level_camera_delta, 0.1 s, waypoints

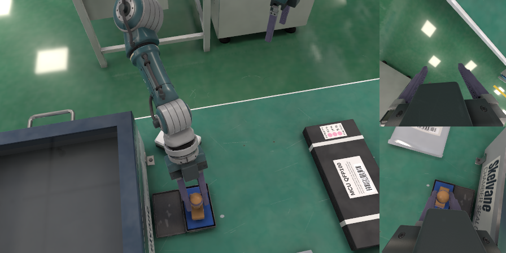R -17 691 210, 16 87 -47, -94 0 -33, 29. L 228 641 718, 0 100 0, -58 0 -81, 80. Camera 753, -4 86 51, 100 5 0

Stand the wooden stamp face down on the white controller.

R500497500500499500471 L500500500
